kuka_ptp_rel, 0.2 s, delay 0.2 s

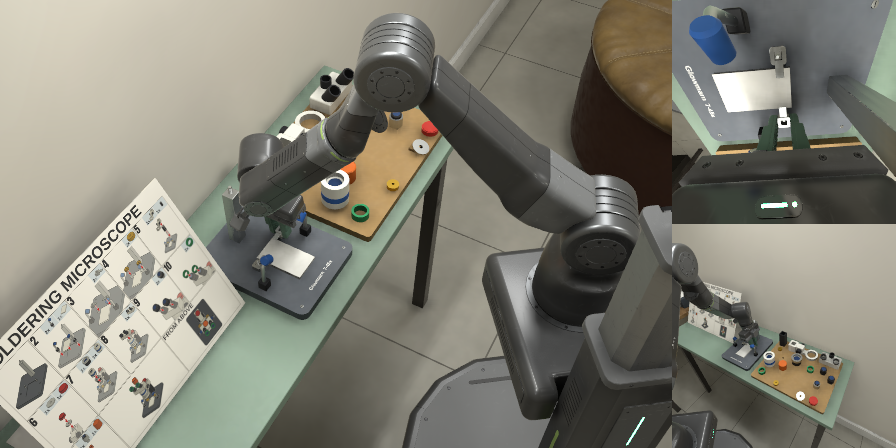R joints -73 57 80 -12 47 -62, 311 492 31, 13 -10 -99, 59 81 0, 17. Torso joints 417. Base. Camera -688 505 1236, 63 -8 -77, -13 -99 -1

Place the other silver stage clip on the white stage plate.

PTP_REL {A1 0.00, A2 0.37, A3 0.06, A4 -0.10, A5 -0.42, A6 0.13}
GRIP(7.2)
